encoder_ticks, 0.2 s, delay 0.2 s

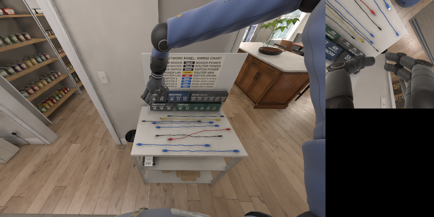R joints 122 21 -111 117 -60 11 53, 679 54 395, 17 16 -97, -69 72 0, 22, tips 0 -23 159, 15 22 160, -15 22 160. Torso joints 850. Base. Head 0 42. Camera 141 -4 813, 74 0 -67, 0 -100 0
3439,2288,782,3382,1368,2178,2655,22,0,-23,159,15,22,160,-15,22,160,850,0,0,2048,2048,2527

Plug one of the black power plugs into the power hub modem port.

3367,2226,734,3279,1415,2176,2468,22,0,-23,159,15,22,160,-15,22,160,851,0,0,2048,2049,2526
